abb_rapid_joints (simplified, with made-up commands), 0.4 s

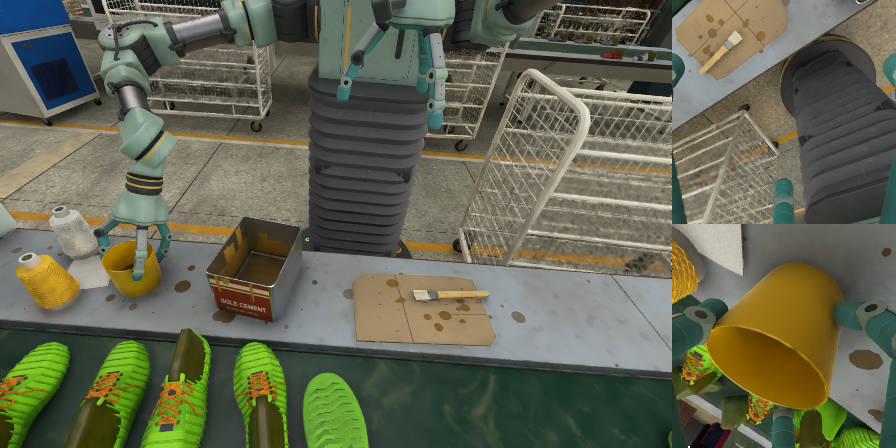R joints 66 65 -90 100 -152 69 114, 539 -441 56, 44 -17 -88, -8 97 -23, 83, tips 0 -52 147, 42 24 146, -43 24 146. L joints 115 17 -89 94 -106 119 -52, 452 30 393, 0 0 -100, 0 -100 0, 142, tips 0 82 147, 71 -41 147, -71 -41 147. Torso joints 288. Camera 924 -24 541, -76 -4 -65, -10 99 6
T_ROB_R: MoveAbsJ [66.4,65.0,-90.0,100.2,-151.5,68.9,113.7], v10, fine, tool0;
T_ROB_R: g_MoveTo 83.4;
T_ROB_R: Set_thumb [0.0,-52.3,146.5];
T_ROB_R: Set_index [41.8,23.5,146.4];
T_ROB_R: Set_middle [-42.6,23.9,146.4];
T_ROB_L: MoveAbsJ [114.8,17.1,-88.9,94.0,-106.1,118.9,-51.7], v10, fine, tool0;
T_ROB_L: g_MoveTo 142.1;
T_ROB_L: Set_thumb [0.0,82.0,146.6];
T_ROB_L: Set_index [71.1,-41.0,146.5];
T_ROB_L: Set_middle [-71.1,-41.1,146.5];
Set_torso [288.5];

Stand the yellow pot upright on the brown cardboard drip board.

T_ROB_R: MoveAbsJ [74.0,66.8,-91.3,104.7,-148.7,76.1,109.7], v150, fine, tool0;
T_ROB_R: g_MoveTo 66.4;
T_ROB_R: Set_thumb [0.0,-38.9,146.0];
T_ROB_R: Set_index [20.3,11.4,141.7];
T_ROB_R: Set_middle [-20.1,11.4,141.8];
T_ROB_L: MoveAbsJ [114.7,17.2,-88.9,94.2,-106.1,118.8,-51.6], v10, fine, tool0;
Set_torso [289.6];
